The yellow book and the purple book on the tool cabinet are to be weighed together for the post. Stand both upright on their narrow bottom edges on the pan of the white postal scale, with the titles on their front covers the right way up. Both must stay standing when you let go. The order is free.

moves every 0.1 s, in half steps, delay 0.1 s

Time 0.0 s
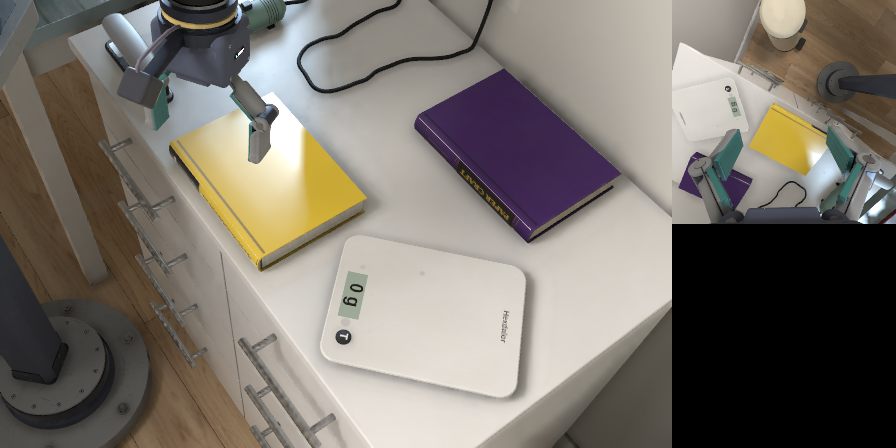C556 R477647371498599483407504537096e430536395

hold
R503506503502502499500
R505516509503504497500
R508532522509508495500
R515550535513514491500
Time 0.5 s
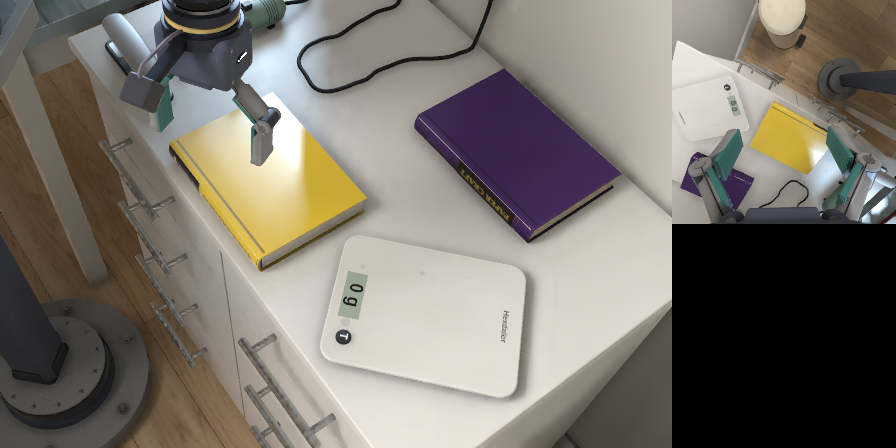C556 R478650372499599485408505539096e431537394

R521566545516518488500
R523574554521522487500
R524578558522524486500
R524578558522526486500
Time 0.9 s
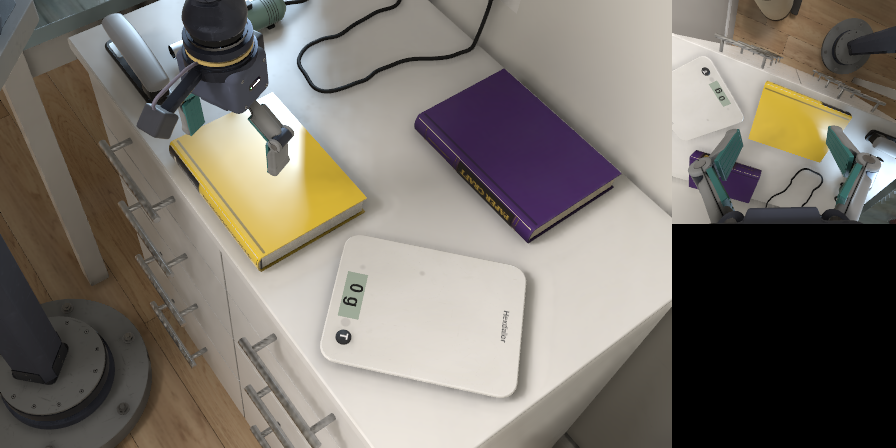C556 R482665383506600498415506553096e441542391

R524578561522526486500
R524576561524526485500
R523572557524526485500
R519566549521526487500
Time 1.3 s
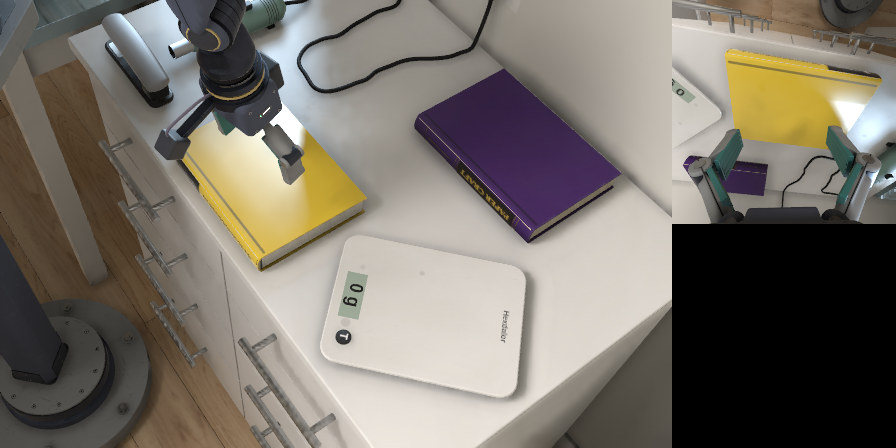C556 R488682396517598512428504570096e455553383

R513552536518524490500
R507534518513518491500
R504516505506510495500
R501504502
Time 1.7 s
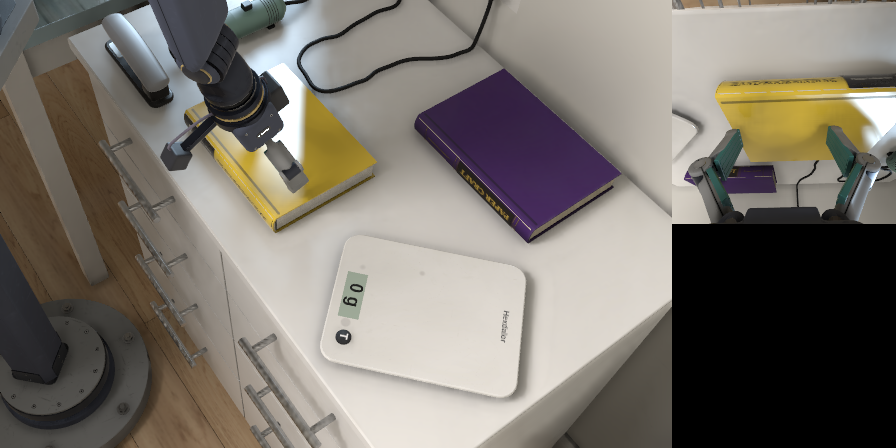C556 R490693402526595520440500580096e463567374

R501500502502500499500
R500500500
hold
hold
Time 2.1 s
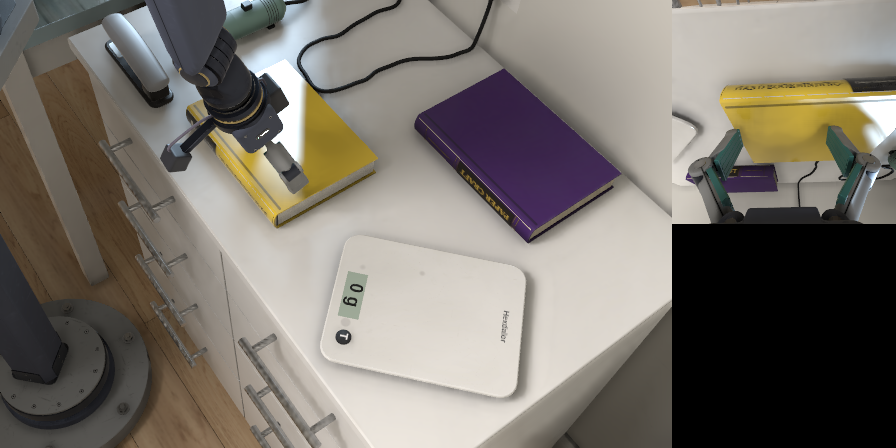C556 R490693402527594520441500581096e464568372

R502500509500496500500
R504500523500488500500
R510500545500474500500
R514498565499462498500
R511500565500464500500
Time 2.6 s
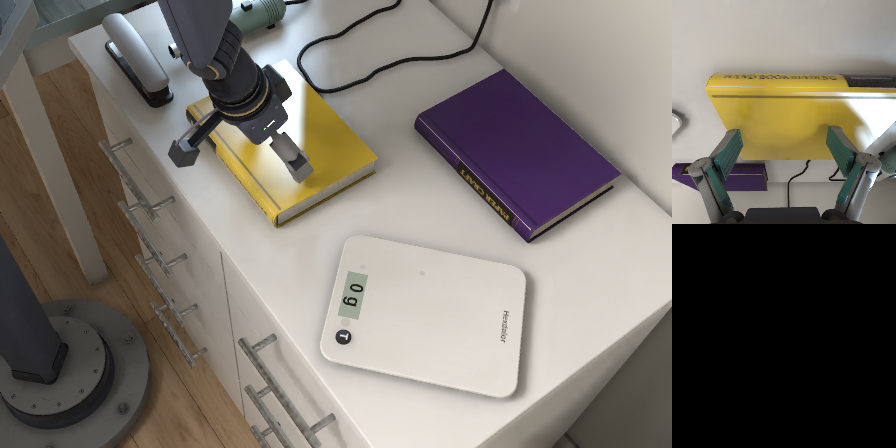C556 R491693408525594523433500574096e465568376

R507504547500474500500
R505504527500486500500
hold
hold
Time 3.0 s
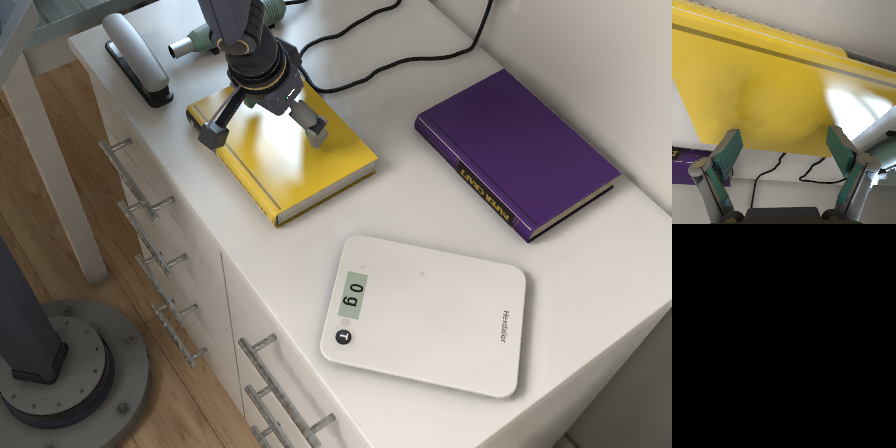C556 R493693418520594527419500559096e469569383

hold
R498510501
R498524501502498499500
R500526500
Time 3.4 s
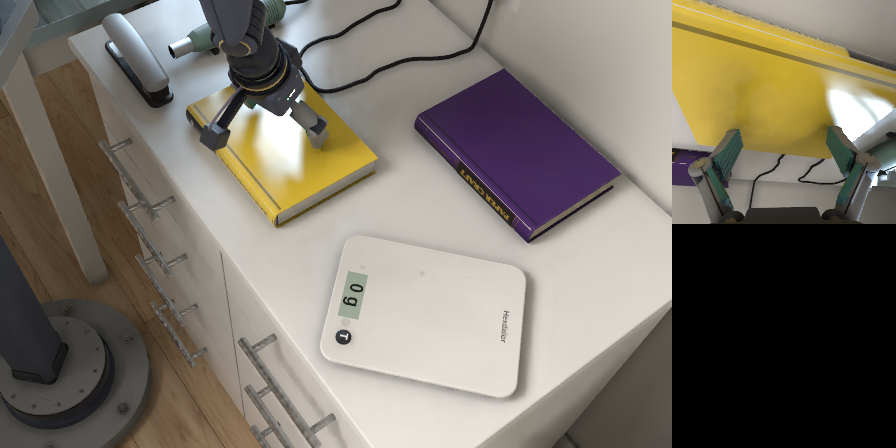C556 R493695419520594527419500558096e469570383

R500518500
hold
R500514500
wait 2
R498512494
R492510488
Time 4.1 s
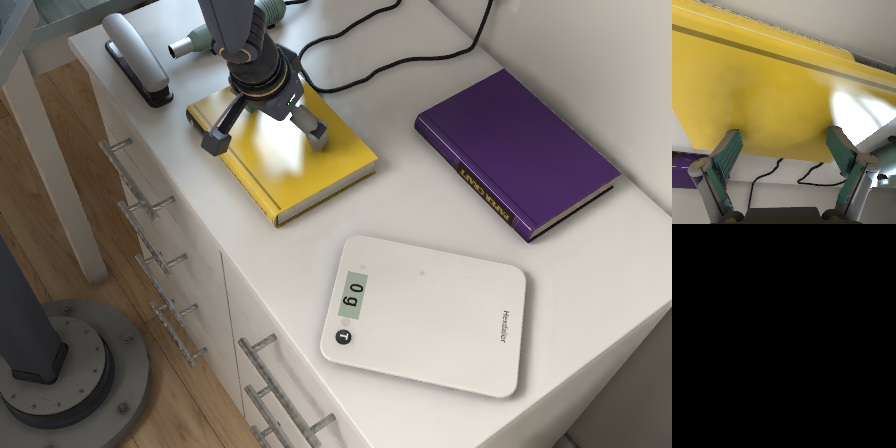C556 R493696419520594528418500558096e470572382

R483510475
R475510466
R469510458498502501500
R462510448
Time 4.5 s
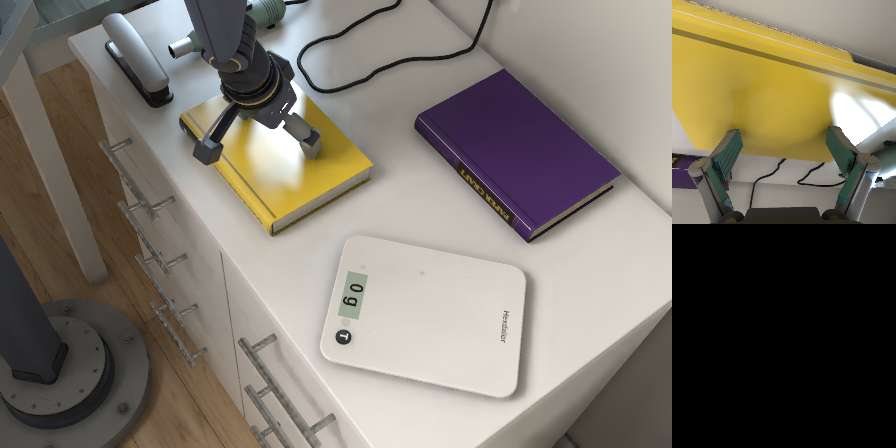C556 R491696415520594528418500558096e469572377

R459510441
R457510439
R457510442
R460510445
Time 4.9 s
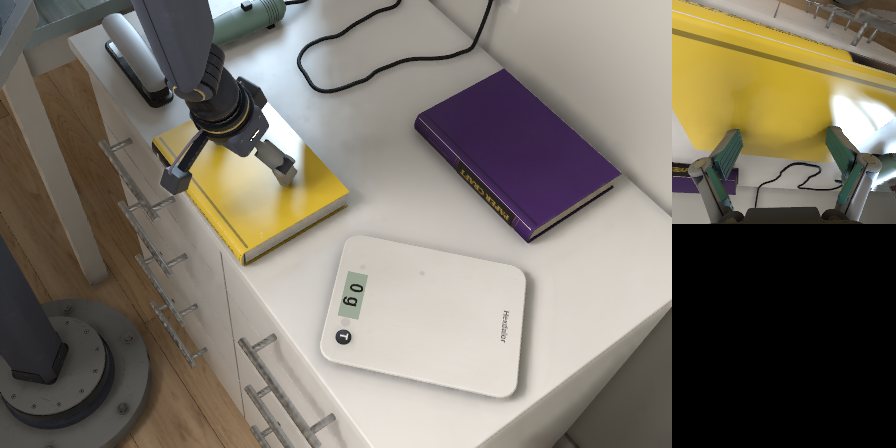C556 R483696403520594528419500558096e463571367

R466510452
R471510461497502503500
R481510472
R487510482
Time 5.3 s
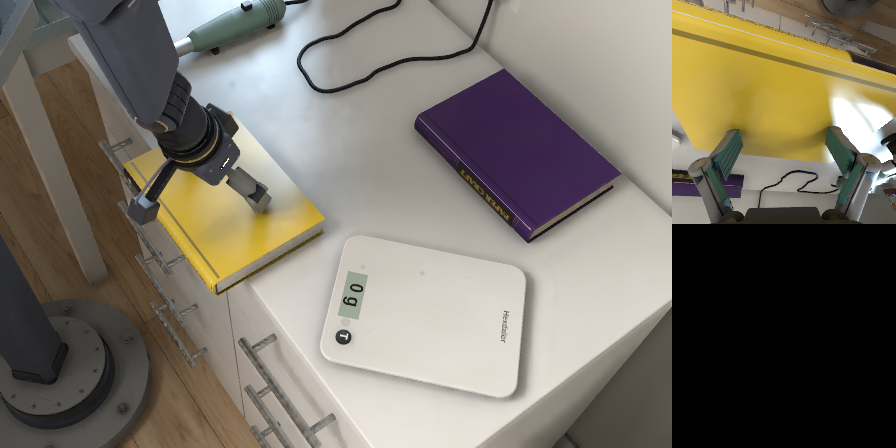C556 R476696393520594527419500558096e457571358

R493504492
R499498498
hold
hold
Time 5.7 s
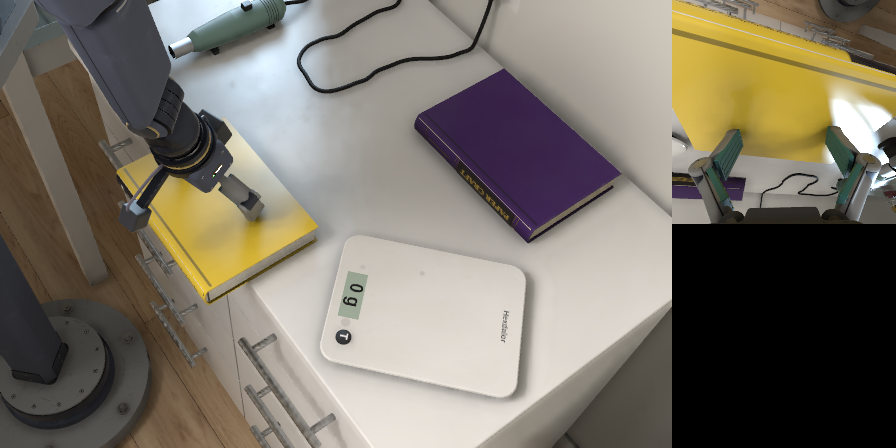C556 R474696391519595526419500559096e455570357

hold
R500488500
R502476496499496496500
R511470480494488481500
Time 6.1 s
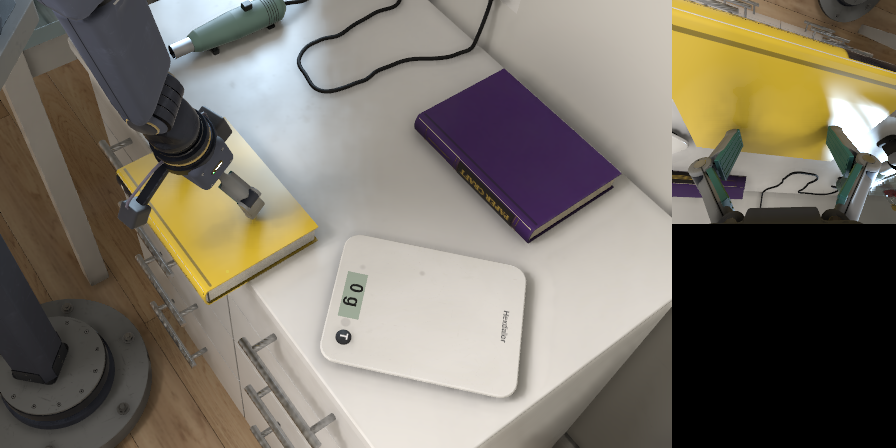C556 R475694391520595526419501558096e455569358

R524466458487480467500
R537468433480478456500
R548474413476478452500e449500457
R545478402475478450500e446516444
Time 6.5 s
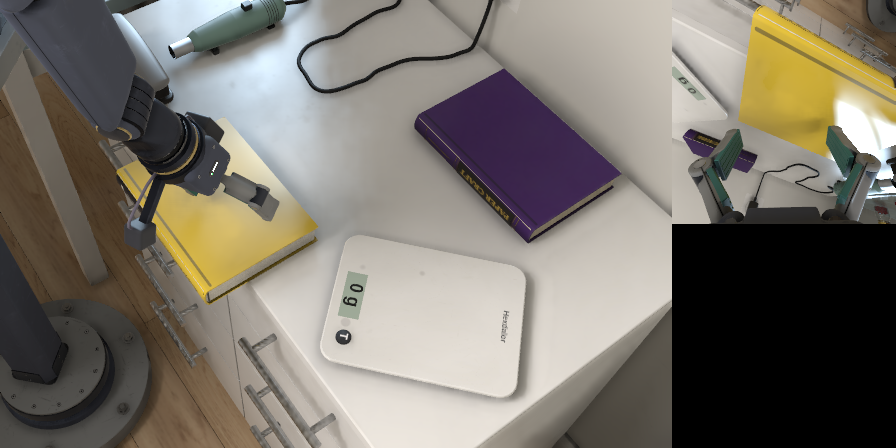C556 R481687380541589520415529544096e447564354

R538482398474480449496e450526446
R521494399474478449500e464538449
R501510406477476449489e481556451
R475532426481472451500e494586447
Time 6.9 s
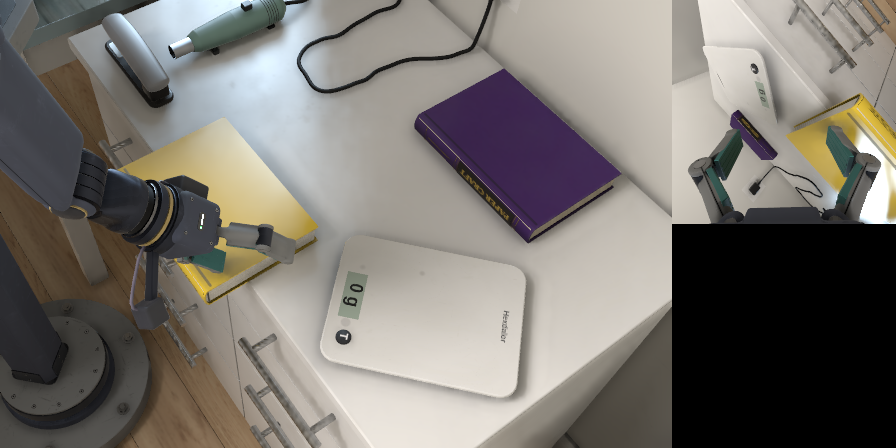C556 R488684358570571514428567520096e436570343

R454550453483468451485e501614446
R441556490491466450500e506634452
R435554520496464450500e509644468
R433540542503462452500e515638487
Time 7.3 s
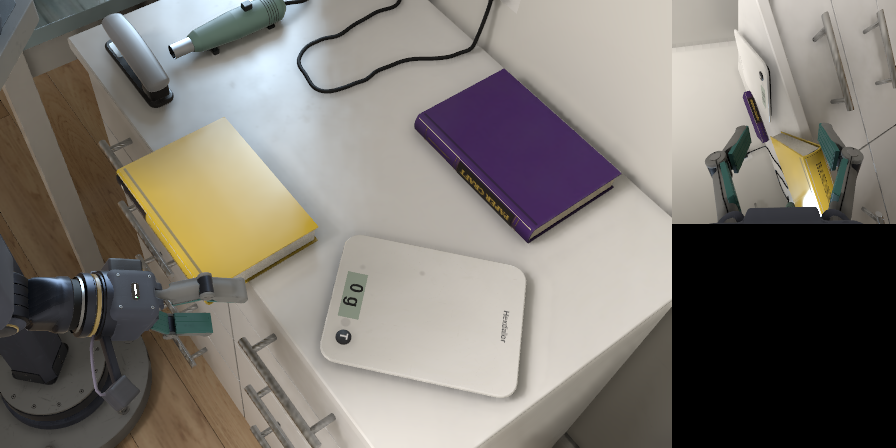C556 R477695351586542528457590498080e436593331

R432524556509462455500e515626502
R435512562513466460500e498606504
R439506561514470464500e480586501
R454504545509480474500e480560501
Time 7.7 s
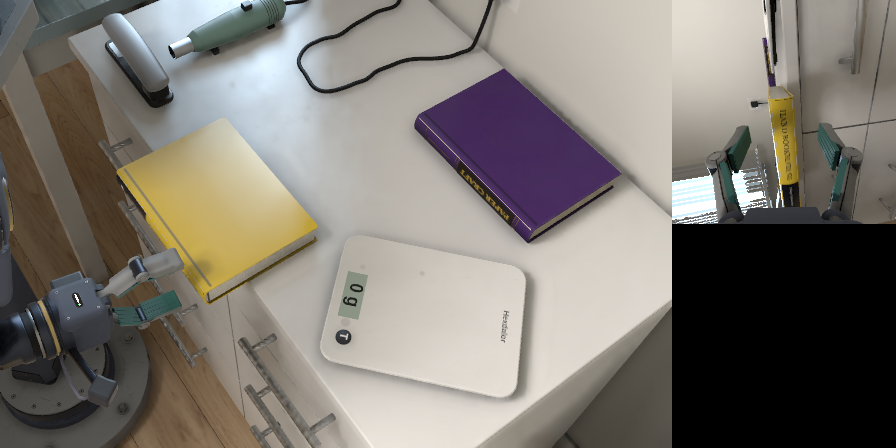C556 R462700363584510554490599497080e437621330

R474504528505488485500
R491502514
hold
R500500500500500500500
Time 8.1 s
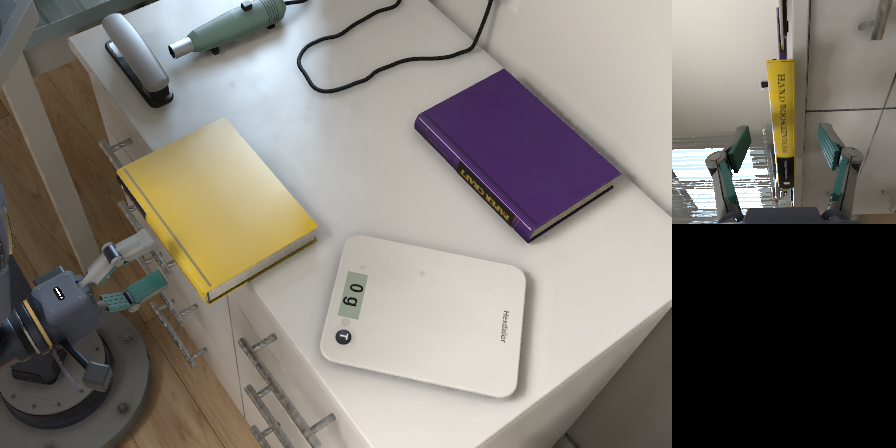C556 R457701368580500560500600500080e434630330

hold
R501500502500500500496
R508500506
R519500513500500500484
R531502521
R539502530500500500470
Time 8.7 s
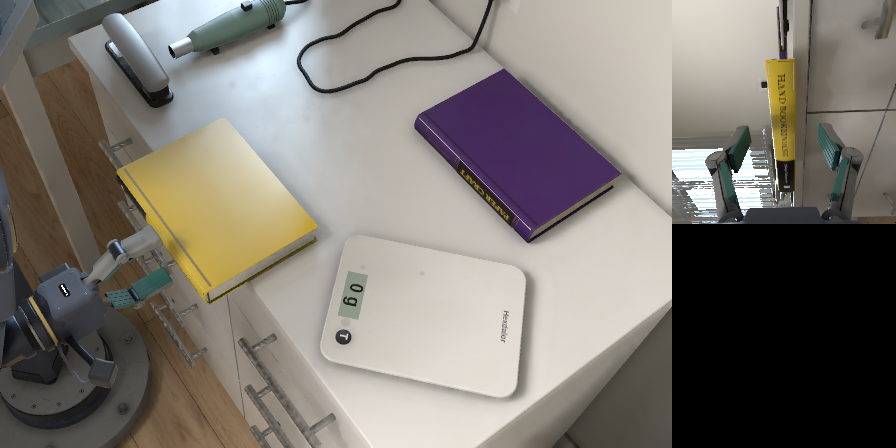C556 R459701370580500560500600500080e436630331

R540500531
R536500527500500500471
R526500517
R515500511
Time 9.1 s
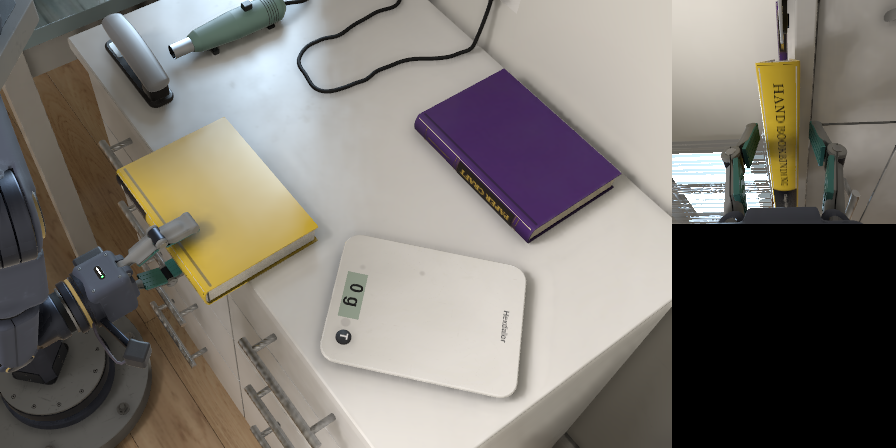C556 R467701376580500560500600500056e441630333

hold
R501498502
R500498500500500500460
R500500500500500500460
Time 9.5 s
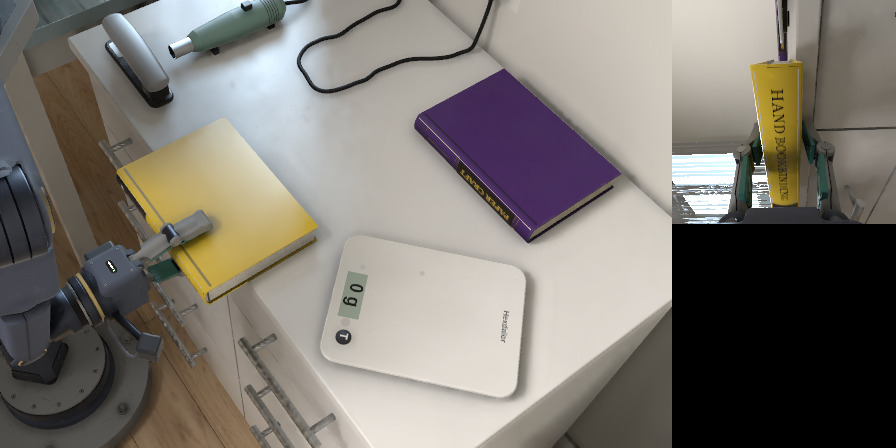C556 R469701378580500560500600500044e442629334

R500500500500500500460
hold
hold
hold
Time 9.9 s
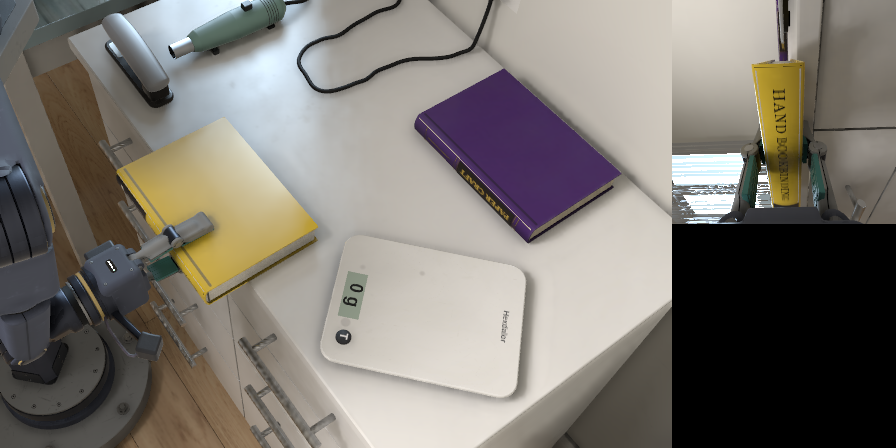C556 R469701378580499560500600500032e442629334

hold
hold
hold
hold
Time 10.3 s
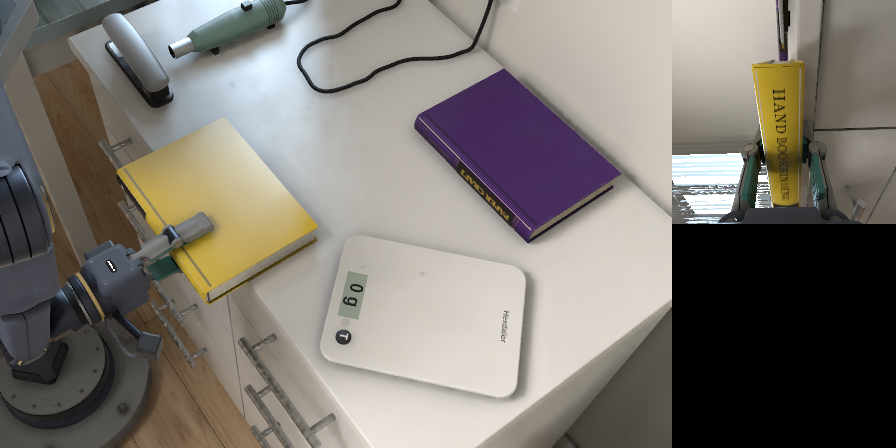C556 R469701378580499560500600501031e442629334

R500496500496500501500
R500490500493500501500
R500478500484500500500
R500468500477500498500
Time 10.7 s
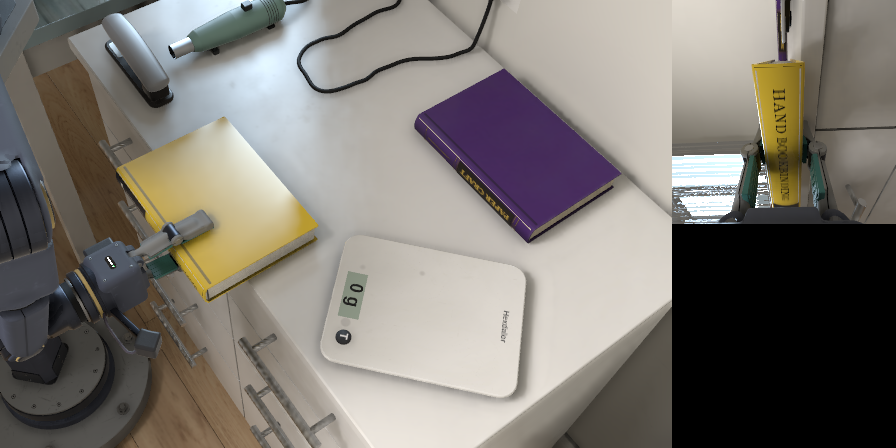C556 R469699378580502560499600497031e442627334

R503456497469500498500
R506444495463498498500
R506440492459498499500
R506440489460500497500
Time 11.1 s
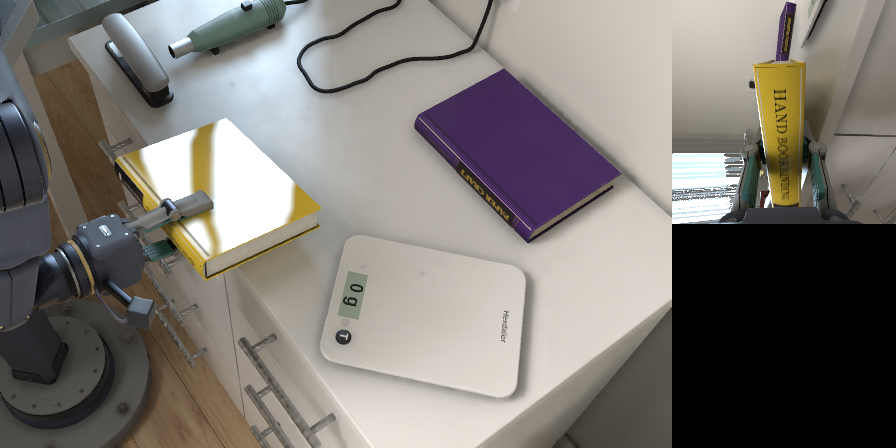C556 R470689377580517558499596473031e446611334

R510440484460500497500
R516438478460500497500e512398538
R523438477463500498500
R530440477468502496500
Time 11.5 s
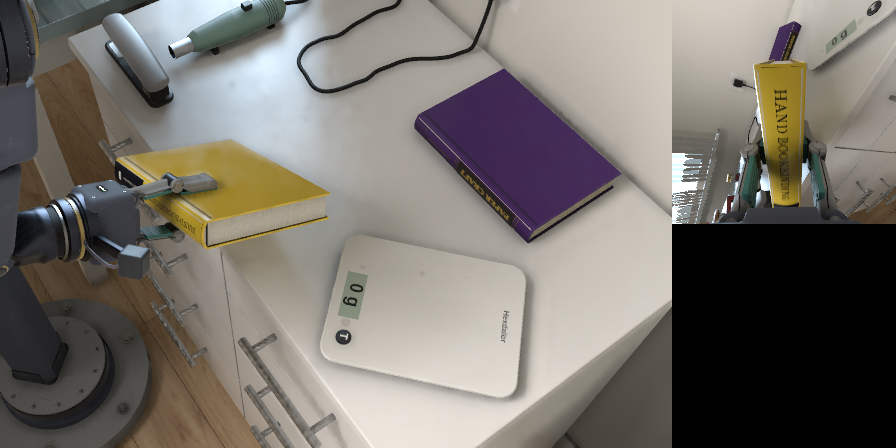C556 R472676373580536549498582443031e448587340

R542440472471506494500
R552442468472508492500
R560444469471510491500
R569448469470510487500
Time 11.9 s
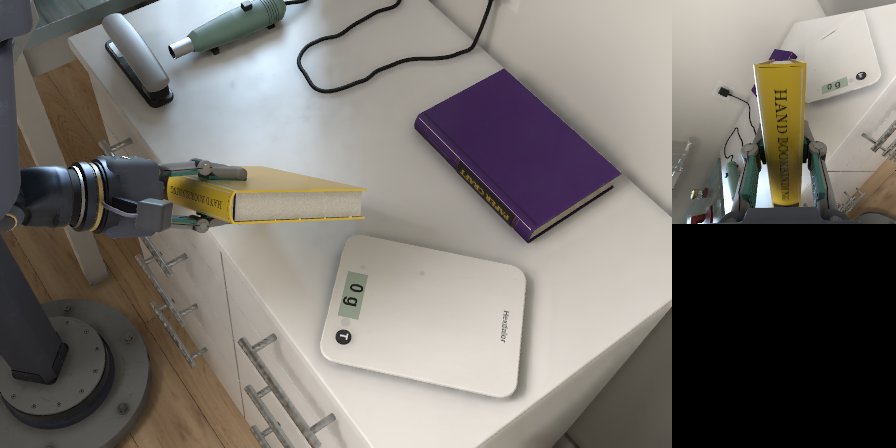C556 R482664367583544535496565424031e448567353

R573452471468508485500
R573456471467504486500
R573460471465502491500
R574466470462502493500
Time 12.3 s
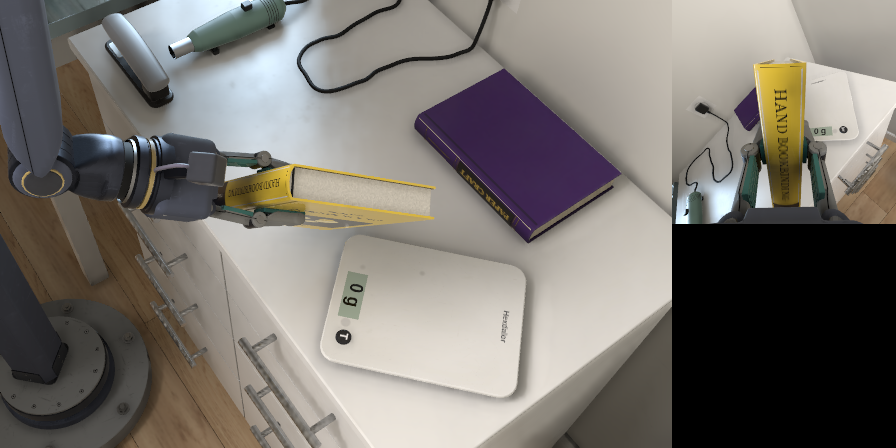C556 R498654360588545518497543410031e448557364

R577474467465502496500
R582478463469504498500
R588484461474506501500
R591488461480508501500
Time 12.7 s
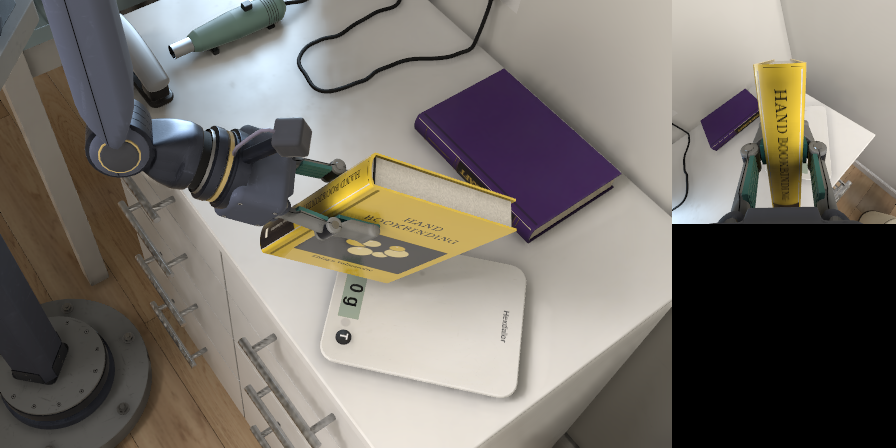C556 R516650353588547504495519402031e451553374

R592494462484512500500
R589498465490512501500
R583502470496512501500
R575504474496512501500
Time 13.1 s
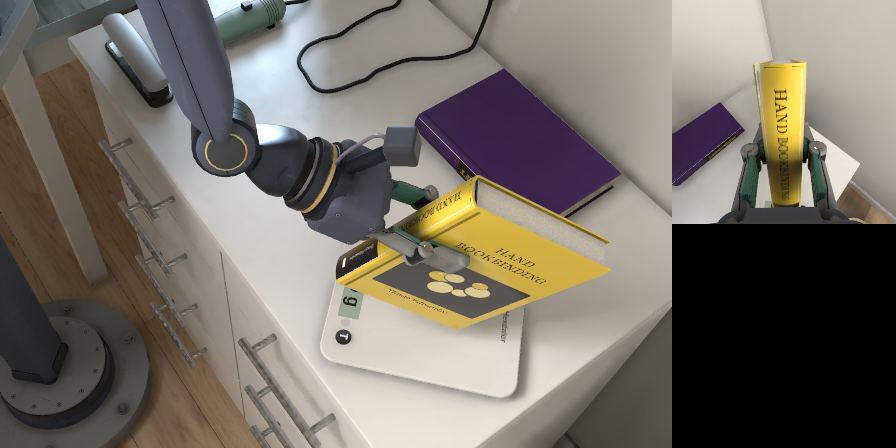C556 R536650345586550492486508401031e458557378

R562508480494508502500
R548508485493506501500
R533506487493504501500
R522506492493500504500
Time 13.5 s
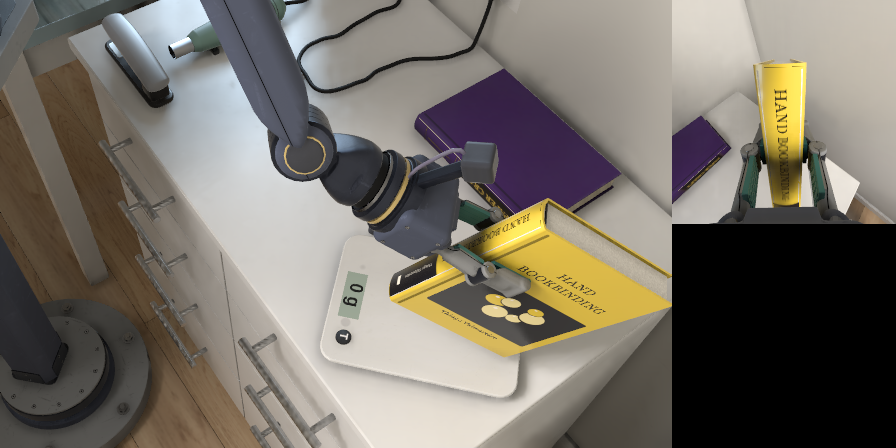C556 R549652342584552485480503402031e464564380

R512502492
hold
hold
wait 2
R493500501498500494500
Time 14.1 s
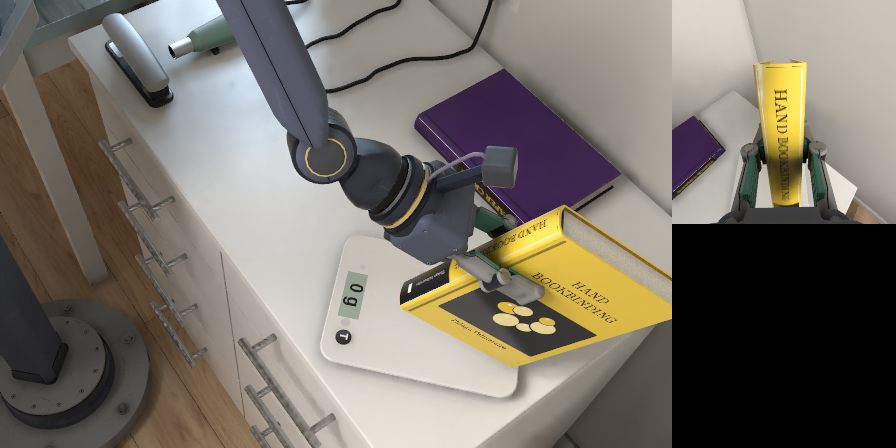C556 R551653341583553484481501402031e466566381

R486502502498500489500
R474510507497500481500
R464516507495500476500
R454524508493500471500e527538506
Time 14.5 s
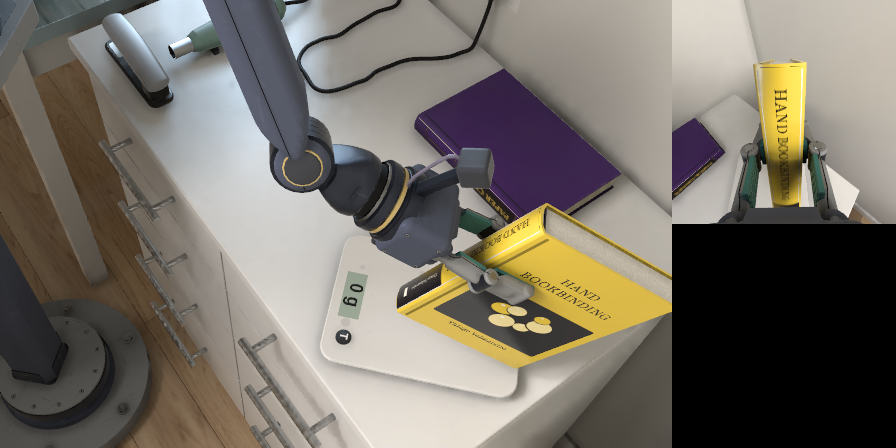C556 R548654342588545483481501402031e468567382

R454526508495500467500e537558512
R454532511495500467500e544576520
R457532508494500468500e543586518
R464530507493500471500e534586515
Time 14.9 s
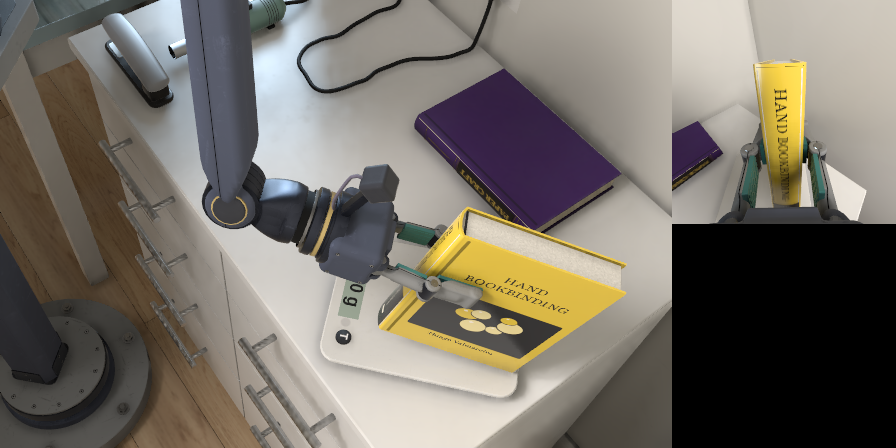C556 R538661343596522481480501402031e475580384

R471526507495500476500e526576512
R480520507498500483500e514556504
R486516505499500490500
R491512502500500494500
